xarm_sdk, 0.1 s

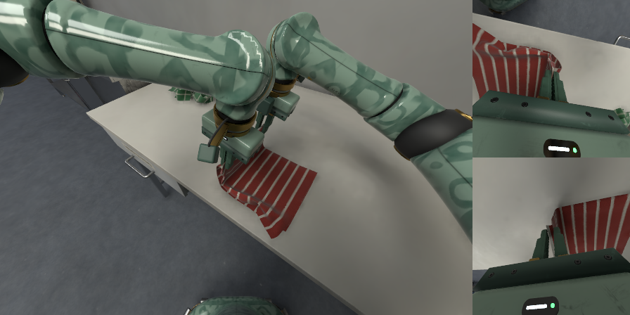R 586 -75 901, 9 13 -99, -60 -79 -16, 11. L 456 21 902, 8 14 -99, 60 78 16, 3. Base. Head 0 50. Camera 225 0 1195, 64 0 -77, 0 -100 0
right.set_servo_cartesian([585.6, -74.7, 901.2, -170.9, 0.1, -37.1])
right.set_gripper_position(89)
left.set_servo_cartesian([456.1, 21.4, 901.9, 170.9, -0.9, 142.7])
left.set_gripper_position(21)
base.move(0.0, 0.0, 0.0)
head.move(-0.1, 50.0)

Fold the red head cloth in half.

right.set_servo_cartesian([566.9, -100.3, 909.8, -168.7, 0.6, -37.1])
right.set_gripper_position(18)
left.set_servo_cartesian([437.9, -3.5, 909.8, 168.9, -0.6, 142.8])
left.set_gripper_position(26)
base.move(0.1, -0.2, 0.0)
